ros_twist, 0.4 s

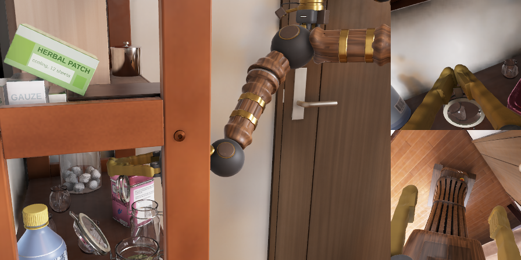R 428 46 333, 0 0 -100, 0 -100 0, 100. L 534 650 161, 76 64 -8, 64 -77 1, 0. Camera -39 1127 429, 60 -76 -26, -78 -62 0

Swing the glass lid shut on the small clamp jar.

right_twist: {linear: {x: 0.000, y: 0.000, z: 0.000}, angular: {x: 0.00, y: 0.00, z: 0.00}}
right_gripper: {position: 0.100}
left_twist: {linear: {x: -0.022, y: -0.015, z: 0.003}, angular: {x: 0.00, y: 0.00, z: 0.00}}
left_gripper: {position: 0.000}
